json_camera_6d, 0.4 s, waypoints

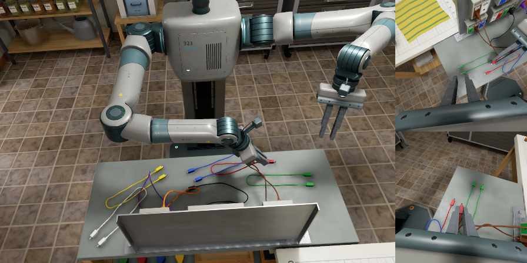R 244 105 1088, 60 41 68, 22 74 -64, 11. L 429 10 977, -4 84 55, -95 -20 23, 22. Base. Camera 1002, -5 -64 -77
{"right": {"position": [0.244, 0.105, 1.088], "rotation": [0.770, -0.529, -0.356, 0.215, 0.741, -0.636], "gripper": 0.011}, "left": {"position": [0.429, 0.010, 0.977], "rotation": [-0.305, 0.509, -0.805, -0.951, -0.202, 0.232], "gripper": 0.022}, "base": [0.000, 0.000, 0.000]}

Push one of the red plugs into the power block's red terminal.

{"right": {"position": [0.169, 0.081, 1.113], "rotation": [0.772, -0.311, -0.555, -0.144, 0.764, -0.629], "gripper": 0.000}, "left": {"position": [0.428, 0.009, 0.976], "rotation": [-0.305, 0.509, -0.805, -0.951, -0.202, 0.233], "gripper": 0.022}, "base": [0.000, 0.000, 0.000]}
